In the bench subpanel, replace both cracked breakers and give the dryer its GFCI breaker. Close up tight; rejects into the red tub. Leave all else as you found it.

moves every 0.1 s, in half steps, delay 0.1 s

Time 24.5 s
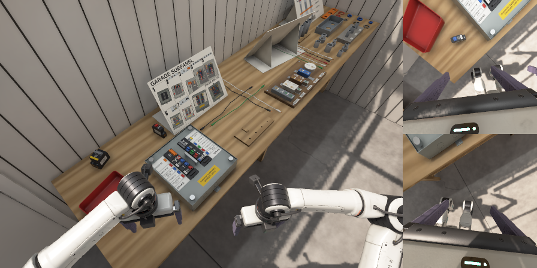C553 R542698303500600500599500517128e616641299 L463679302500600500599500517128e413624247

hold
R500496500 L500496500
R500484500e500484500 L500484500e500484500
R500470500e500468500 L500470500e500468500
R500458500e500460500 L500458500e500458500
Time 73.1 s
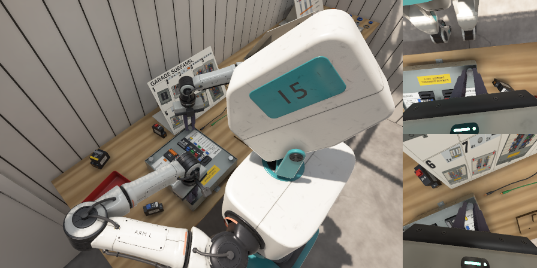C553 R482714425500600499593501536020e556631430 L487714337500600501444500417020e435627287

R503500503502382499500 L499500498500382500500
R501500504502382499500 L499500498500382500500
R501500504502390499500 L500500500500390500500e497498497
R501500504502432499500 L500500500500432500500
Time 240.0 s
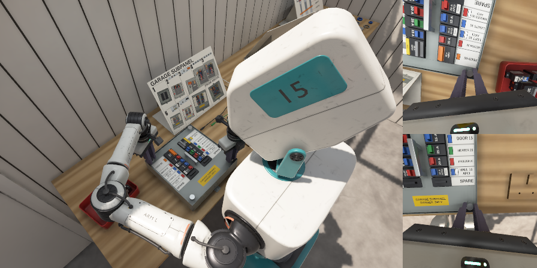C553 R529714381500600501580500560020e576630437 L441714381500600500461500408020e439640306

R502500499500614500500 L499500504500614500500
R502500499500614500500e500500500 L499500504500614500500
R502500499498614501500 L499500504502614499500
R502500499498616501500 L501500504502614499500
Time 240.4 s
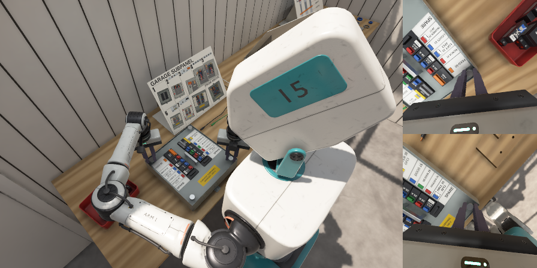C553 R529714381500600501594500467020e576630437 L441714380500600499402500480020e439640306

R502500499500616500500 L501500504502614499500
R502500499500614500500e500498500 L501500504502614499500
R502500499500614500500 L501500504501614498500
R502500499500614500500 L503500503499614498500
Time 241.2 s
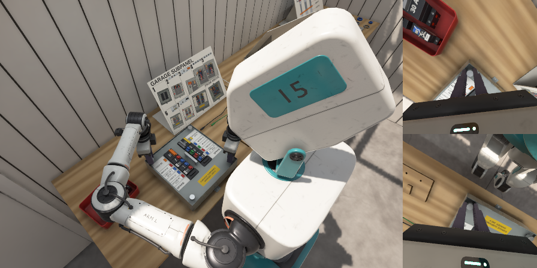C553 R529714382500600500453500412020e577631438 L440714381499600500496500600020e439640306

R502500499500614500500e500502500 L502500501498614499500
R502500499500614500500 L502500501498614501500
R502500499500616500500 L502500501500616500500
R501500502500592500500 L502500501499590498500
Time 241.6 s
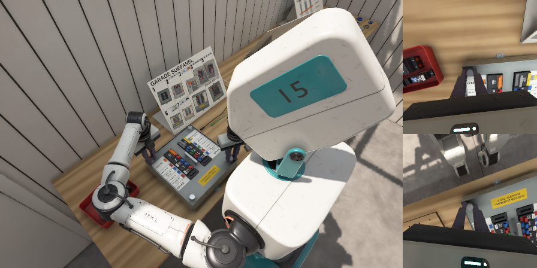C553 R529714381500600500403500478020e577632438 L441714381500600499572501569020e439641306

R501500502500546500500 L502500501500546500500
hold
L502500499500502500500
hold
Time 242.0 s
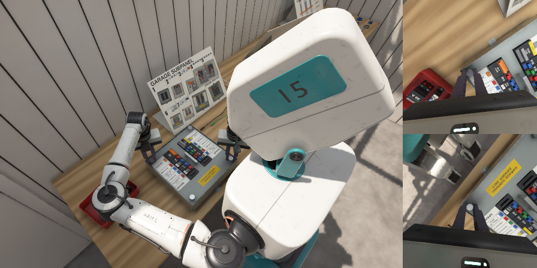C553 R529714381500600500402500519020e577633438 L441714381500600500594500534020e439641306

R502500499500512500500e500492500 L502500499500512500500
R502500499500534500500 L502500499500534500500
R502500499499538498500 L502500501500538500500
R502500501499524498500 L501500502498522501500
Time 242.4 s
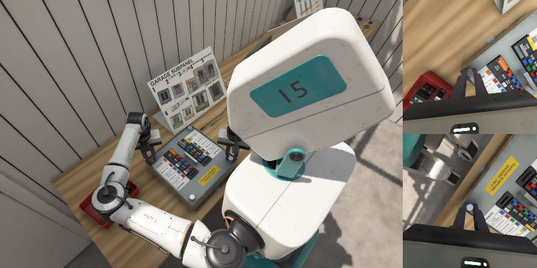C553 R529714381499600500405499530020e577632438 L441714381500600500597500523020e439641306

hold
hold
R502500501500502500512 L500500500502502499512
hold
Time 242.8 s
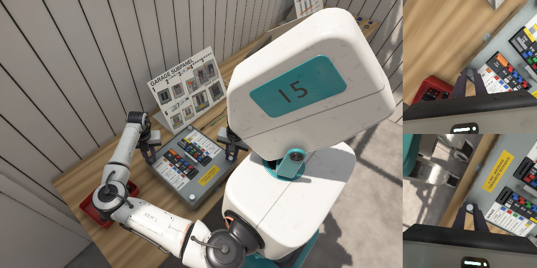C553 R529714381500600500408500538020e577632438 L441714381500600499599500514020e439641307

L500500500500502500500
hold
R500500500500494500500 L500500500500492500500
R500496500500454500500 L500496500500454500500
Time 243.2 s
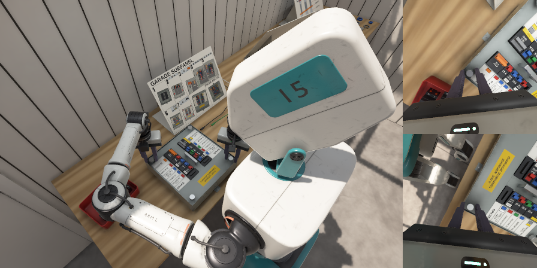C553 R530714381500600500408500539032e577632438 L441714381500600500599500514032e439641306

R498488501500412500500 L500490500500412500500
R497480503500394500500e499482496 L501480498500394500500
R493476506500390500500e501484498 L506474492501390502500e496480493
R485474519500390500500e511486501 L515472479501388502500e491476482
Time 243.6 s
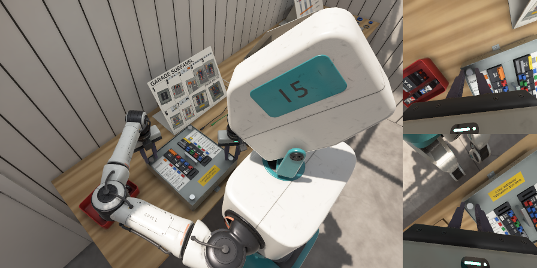C553 R529712382500600500401500485032e577631438 L441712381500600500577500564032e439640306

R476476534500390500500e515488502 L524476466500390500500
R464482550500394500500e513492501 L534482451500394500500
R455488561500398500500 L543490440500398500500
R452492566500400500500 L548494434500398500500
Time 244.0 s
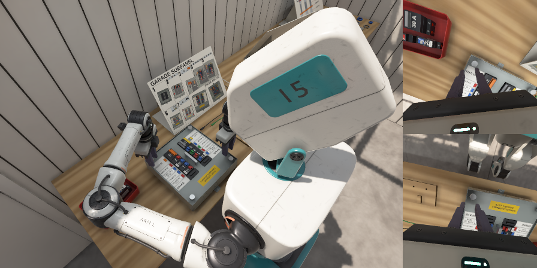C553 R524707389500600500444500417032e580628438 L446707374499600500506500600032e437636300

R449496569500400500500 L551496433499398498500
R443498569501398502500 L557496431499398498500
R435498564501396502500 L564498434500396500500
R434500559502396501500e462502492 L568500439500396500500e497490468
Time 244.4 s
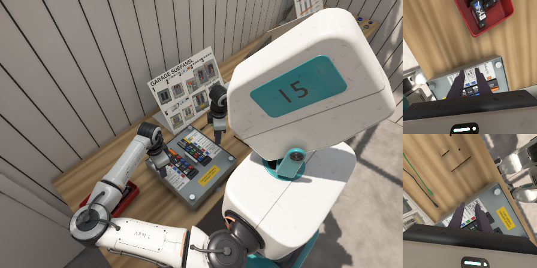C553 R513706404500600499516499401032e579630438 L457706359499600500434500575032e434635288

R430502554502396501500 L570502446499398498500e499488482
R427502550502398501500 L573504450499400498500
R428504546500400500500 L572506452499398498500
R431506543500398500500 L569506457500398500500
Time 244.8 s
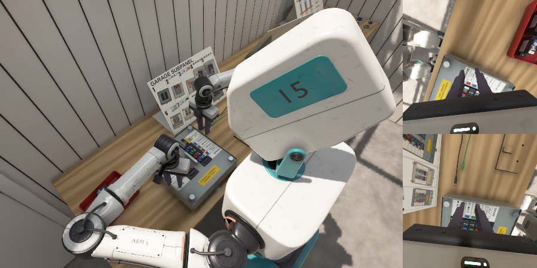C553 R498706416500600500581500441032e569632436 L473706346499600500400499508032e433633283

R440510536501394502500 L558510464500394500500
R454516528502390501500 L546516472499390498500
R470520517502390501500 L530522483499390498500e501504512
R484524509501390502500 L516524491500390500500
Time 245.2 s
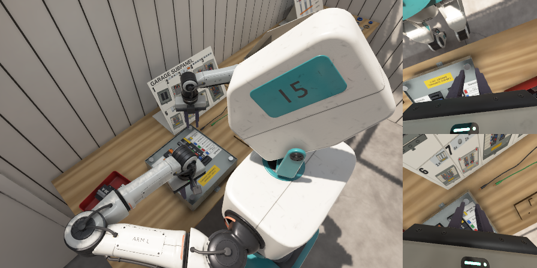C553 R485708424501600500599499517032e559635432 L485708338499600500425499434032e433634285

R493524504501388502500 L505522496500388500500
R498520501501388502500 L501518498500388500500
R500512500500390500500 L500514500500390500500
R501508502500402500500 L500508500500400500500e500506500
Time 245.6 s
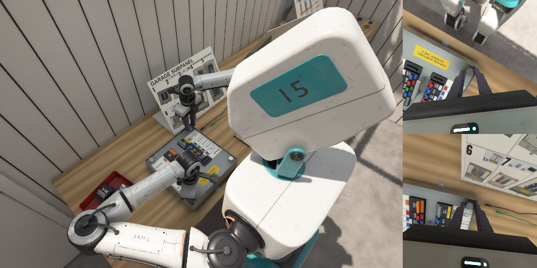C553 R483713425500600500553500585032e557639431 L487713337500600499500499400032e433637286

R500504500500442500500 L500504500500440500500
R500502500500480500500
L500500500
hold
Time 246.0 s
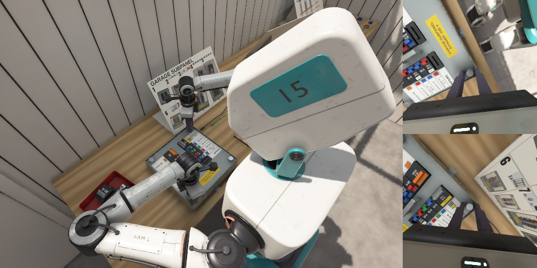C553 R483714425500600500509500600032e557639431 L487714337500600499545499411032e433638286

R500500500500500500484 L500500500500500500484
hold
hold
hold
hold
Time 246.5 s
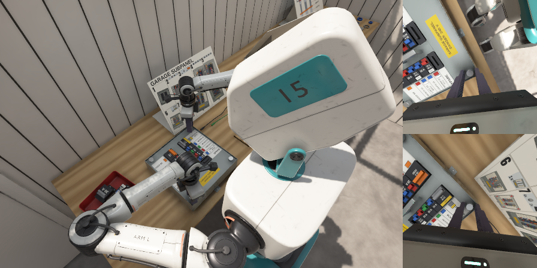C553 R483714425500600500508500600030e557640431 L487714337500600499545499411022e433638286

hold
R501500502502512499500 L500500500500512500494
R501500502502556499495 L500500500500554500500
R501500502500598500500e501492502 L500500500500596500500
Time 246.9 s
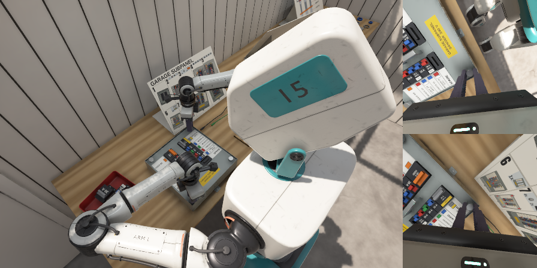C553 R483714425500600500512500599020e557640431 L487714337500600499542499409021e433638286

R501500502500614500500 L500500500500616500500
R501500502502618499500 L500500500500618500500
R501500502502620499500 L500500500499618498500e502492501
R501500502500618500500 L500500500499618498500
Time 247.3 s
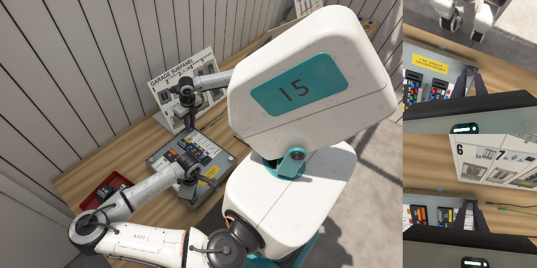C553 R482714425500600500580500560020e557639431 L487714337500600500464500407021e433637286

R501500502500618500500e502490499 L499500498500618500500
R501500504502618499500 L499500498500618500500
R503500503502618499500 L499500498498618501500
R503500503502620499500 L499500498498618501500e501492504
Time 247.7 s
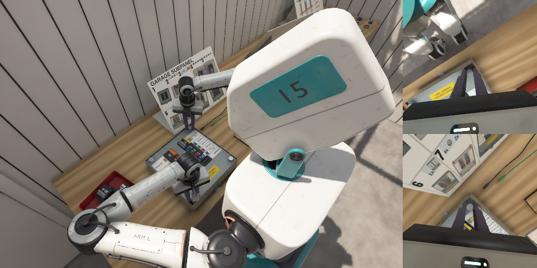C553 R482714425500600500597500476021e557638431 L488714337500600500405500470021e433636286

R503500503502620499500 L498500499498618501500
R503500503502618499500 L498500499498618501500
R502500501500618500500 L498500499498618501500e501490502
R504500501500618500500 L498500499498618501500
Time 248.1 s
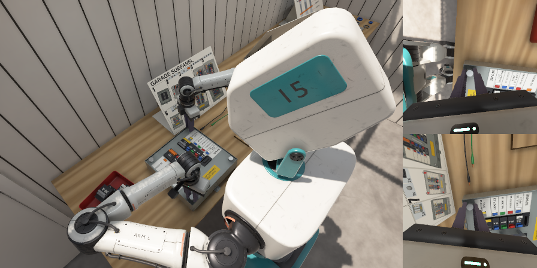C553 R482714425500600500541500409021e557637431 L488714337500600500417500556021e434635287

R504500501500618500500 L498500499498618501500
R504500501499618498500 L498500499498618501500
R504500501499618498500 L496500499498618501500
R504500501499620498500 L496500499498618501500e500492500
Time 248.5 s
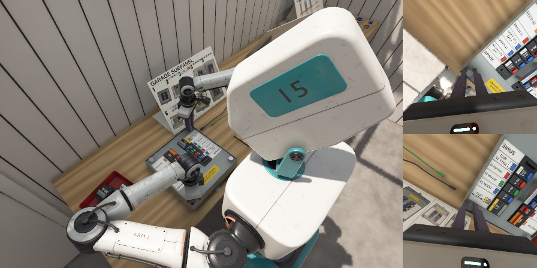C553 R482714425499600500455500411020e557637431 L488714337500600500492500600021e434634287

R504500499499620498500 L496500499498616501500
R504500499499618498500 L496500501498616501500
R502500499499618498500 L496500501498618501500e501494504
R502500499500618500500 L496500501500618500500
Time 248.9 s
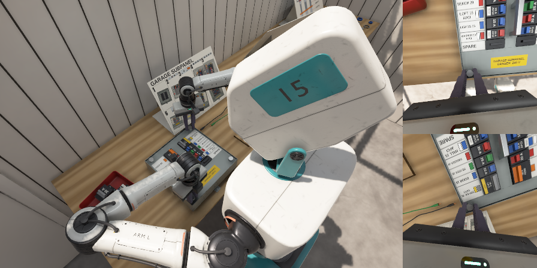C553 R482714425500600500402500480020e557636431 L488714337501600500573500569021e434633286

R502500499500618500500 L496500501501618502500
R502500499500618500500e498490499 L498500501501618502500e501492504
R502500499500618500500 L498500501500618500500
R502500499500606500500 L498500501500606500500
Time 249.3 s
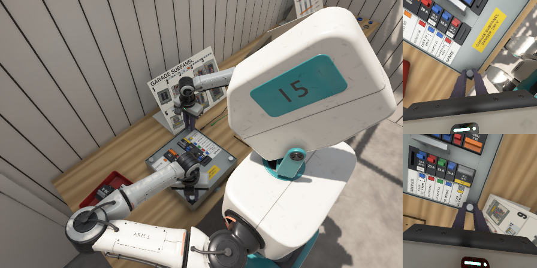C553 R482714425500600501423499564020e557635430 L488714337500600500599500486021e434632287

R500500500500564500500 L498500501501564502500
hold
L498500501500502500500
hold
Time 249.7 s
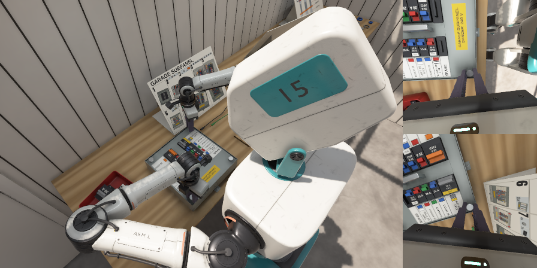C553 R482714425500600500464500593020e556634430 L487714337500600500580500439021e434632287

hold
R500500500500500500510 L498500501500500500510
hold
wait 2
R500500500
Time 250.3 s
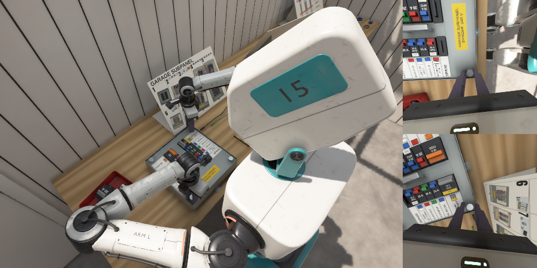C553 R483714425500600500464500593030e556634430 L487714337500600500579500439031e434632287

hold
R500500500500488500500 L502500499500488500500
R500500500500446500500 L502500499500446500500
R500500500500404500500 L500500500501404502500e501498504
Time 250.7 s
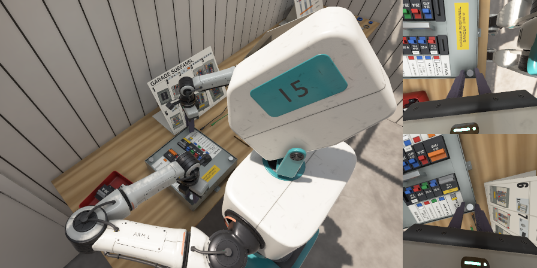C553 R483714425500600500456500590030e556634430 L487714337500600500585500447031e434632286

R500500500500386500500 L500500500501384502500
R500500500499382498500 L500500500500382500500
R500500500499382498500 L500500500500382500500e497502497
R499500498500382500500 L500500500500382500500
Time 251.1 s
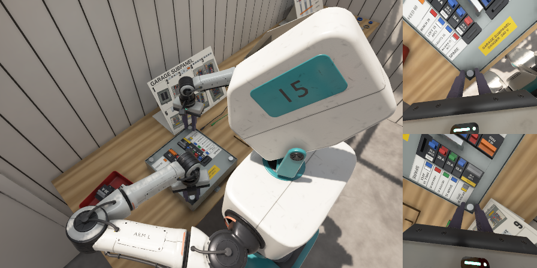C553 R483714425501600500403501525030e557636430 L487714337500600499596500530031e434633287

R500500500501382502500 L501500502500382500500
R500500500500382500500 L500500500500382500500e499502498
R500500500500382500500 L500500500502382501500
R500500500500382500500 L500500500502382501500
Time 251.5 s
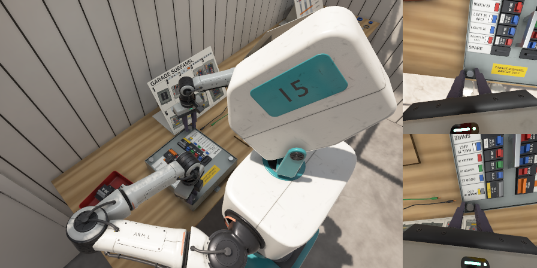C553 R483714425500600500420500440030e557636431 L487714337500600499536501593031e434633287

R502500499500382500500 L502500499500382500500e500504500
R500500500500382500500 L500500500500382500500
R500500500500382500500e500498500 L500500500500382500500
R500500500500382500500 L500500500500382500500
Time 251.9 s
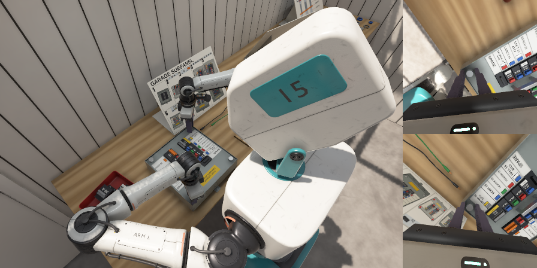C553 R483714425500600500497500400030e557638431 L487714337500600499450500587031e434634287

R500500500500382500500 L500500500501382502500e498498499
R501500502499382498500 L500498500502382501500
R500500500499382498500 L500498500502382501500
R499500498500382500500 L500500500500382500500
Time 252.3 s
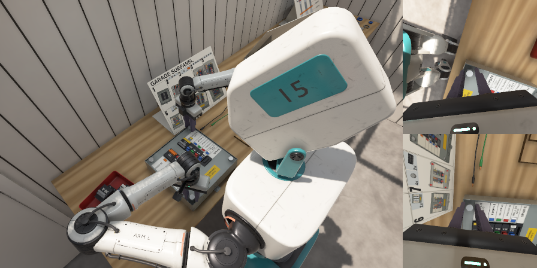C553 R483714425500600500576500435030e557638431 L487714337500600500401500515031e433635286

R499500498500382500500 L501500502500382500500e498502499
R500500500500382500500 L500500500500382500500
R500500500500382500500 L500500500501382502500
R500500500500382500500 L500502500501382502500e498502499
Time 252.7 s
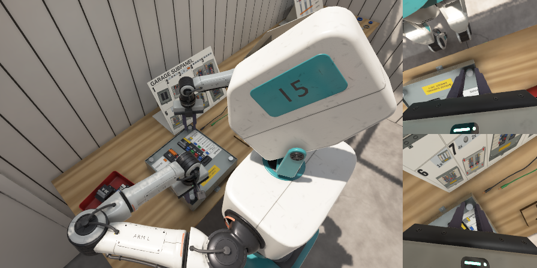C553 R483714425500600500600500508030e557638431 L487714337500600500420500441031e433636286

R500498500500382500500 L500500500500384500500
R501498502500382500500e500496500 L500498500500382500500
R500498500502382499500 L500500500500382500500
R500500500502394499500 L500500500501394502500
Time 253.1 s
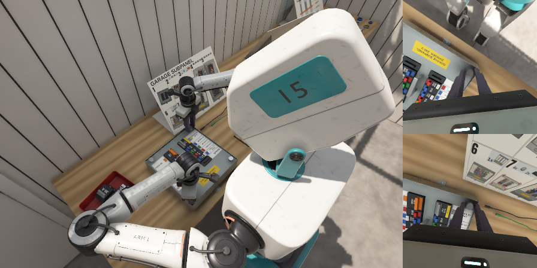C553 R483714425500600500546500589030e557639431 L487714337500600500507500400031e433637286

R500502500500438500500 L500500500500436500500
R500500500500480500500
R500500500 L500500500500498500500
hold
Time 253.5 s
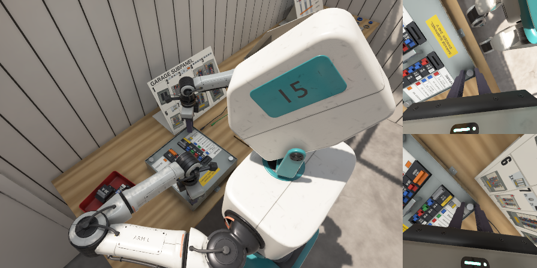C553 R483714425500600500508500600030e557639431 L487714337500600500545500411031e433638285

hold
R500500500500500500486 L500500500500500500486
hold
hold
hold
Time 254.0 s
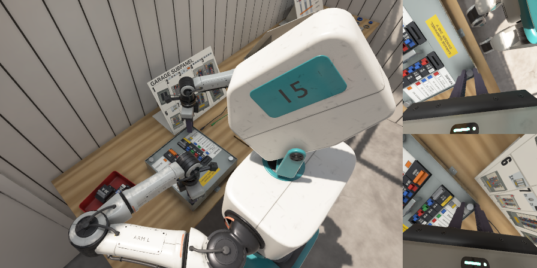C553 R483714425500600500508500600030e557639431 L487714337500600500545500411021e433638286

hold
L500500500500500500494
R500500500500512500500 L500500500500512500500
R500500500500554500494 L500500500500556500500e501490502
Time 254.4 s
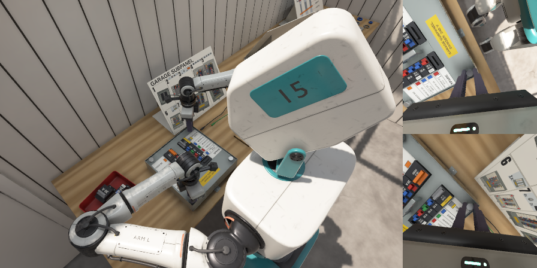C553 R483714425500600501509499600021e557639431 L487714337500600500545500411021e433638286

R500500500500596500500 L500500500500598500500
R500500500498616501500 L500500500500614500500
R500500500498618501500 L500500500500616500500
R500500500500618500500 L500500500500618500500e500490500
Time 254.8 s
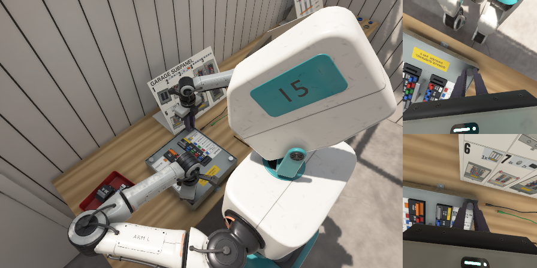C553 R483714425500600500573500569020e557639431 L487714337500600500475500403021e433637286

R501500502500618500500 L500500500498618501500
R502500501500618500500 L499500498498618501500
R502500501500618500500 L499500498499618498500
R502500501500618500500 L499500498498618501500
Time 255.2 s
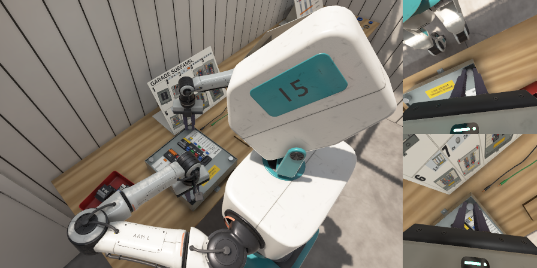C553 R482714425500600500600500497020e557639431 L487714337500600500414500450021e433636286

R504500501500618500500e502492499 L498500499498618501500e501490504
R504500501502618499500 L498500499498618501500
R504500501501618498500 L498500499500618500500
R506500500499618498500 L498500499500618500500
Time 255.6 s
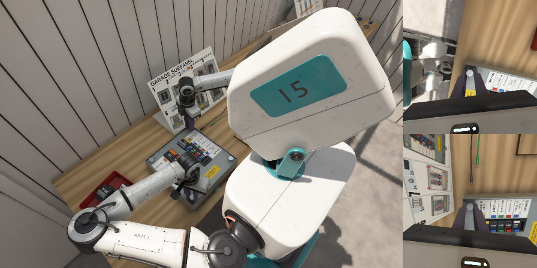C553 R482714425500600500551500414020e557638431 L488714337500600500411500546021e434635287

R506500500500618500500 L498500499498618501500e501492504
R506500500499618498500 L498500499498618501500
R506500498499618498500 L498500499498618501500
R506500498499618498500 L496500499498618501500e501494502
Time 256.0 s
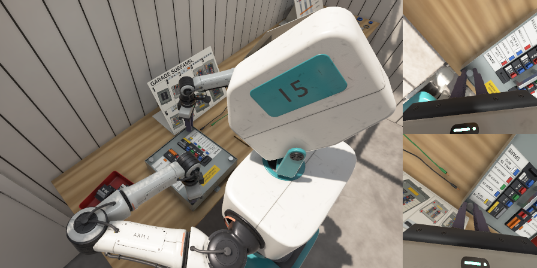C553 R482714425499600500465500406020e557637431 L488714337500600500481500598021e434634286

R506500498499618498500 L496502499498618501500
R506500498499618498500e498492499 L496502501500618500500
R503500497499618498500 L496502501500618500500
R503500497498618499500 L496502501501616502500
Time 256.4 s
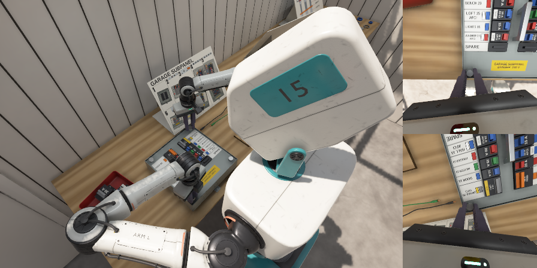C553 R482714425499600501405500469020e557636431 L488714337501600500565500576021e434633286

R503500497498618499500 L496502501501616502500e501492502
R503500497499618498500e499492498 L498502501501618502500
R503500497500618500500 L498502501500618500500
R503500497500618500500 L498502501500618500500
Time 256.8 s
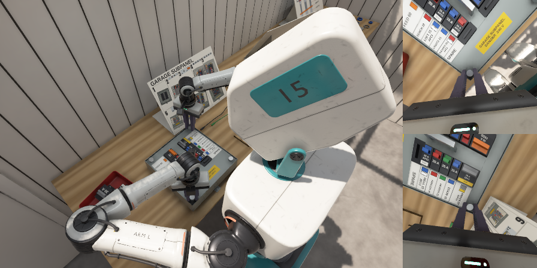C553 R482714425500600501417499555020e557635431 L488714337500600500600500497021e434632287

R501500498498606501500 L498502501500608500500
R501500498499562498500 L498502501500564500500
R501500498499520498500 L498502501500520500500
hold
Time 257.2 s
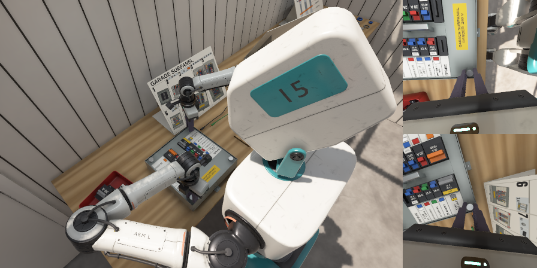C553 R482714425500600501464499593020e556635430 L487714337500600500580500440021e434632287

L498502501500500500500
hold
R501500498500500500510 L498502501500500500510
hold
hold
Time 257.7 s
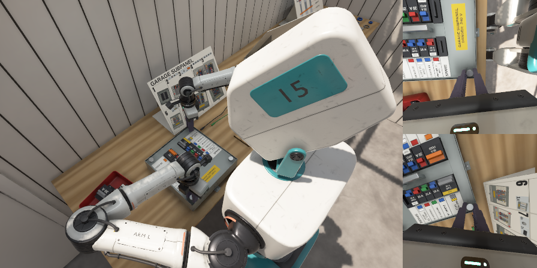C553 R482714425500600501465499594020e556634430 L487714337500600500579500439021e434632287

R500500500
L500500500500498500500
hold
R500500500500488500500 L502500499500488500500
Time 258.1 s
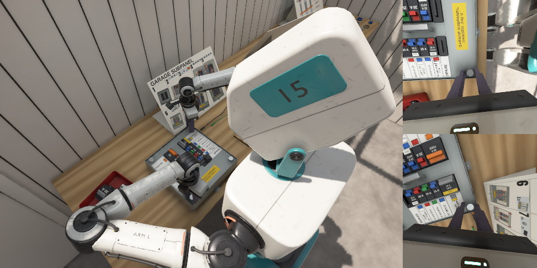C553 R483714425500600501464499593030e557634430 L487715337500600500580500439031e434632286

R500500500500444500500 L500500500500446500500e504494505
R500500500499402498500 L500500500501404502500
R500500500499386498500 L501500502501386502500
R500500500500382500500 L500500500500382500500
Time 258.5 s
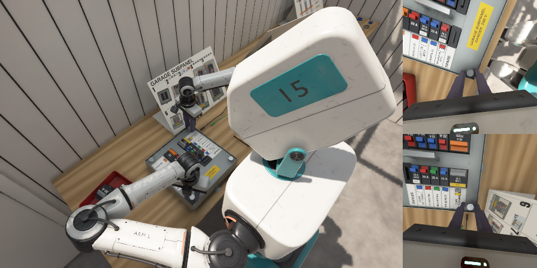C553 R483714425500600500424500564030e556635430 L487715337499600500599501485031e434632287

R500500500500382500500 L500500500500380500500e496500495
R500500500500382500500 L500500500502382499500
R500500500500382500500 L500498500500382500500
R500500500500382500500 L500500500500382500500
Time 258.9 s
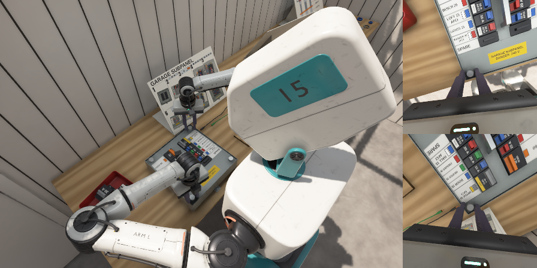C553 R483714425500600500400500492030e557636431 L487715337500600500580500559031e434633287

R500500500500382500500 L500500500501382502500e501500502
R501500502500382500500e500496500 L502500499500382500500
R501500502500382500500 L502500499502382499500
R498498501500382500500 L500500500502382501500
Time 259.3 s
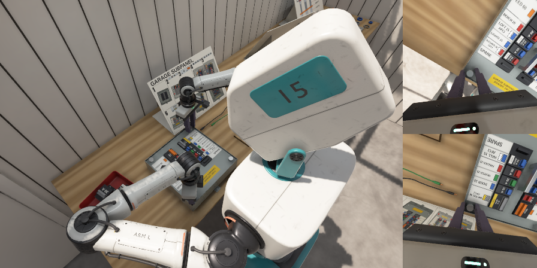C553 R483714425500600500454500411030e557637431 L487714337500600499492501600031e434633287

R500500500499382498500 L500500500500382500500e500500500
R500500500500384500500 L500500500500382500500
R500500500500384500500 L498500501500382500500
R500500500500382500500 L500500500500382500500
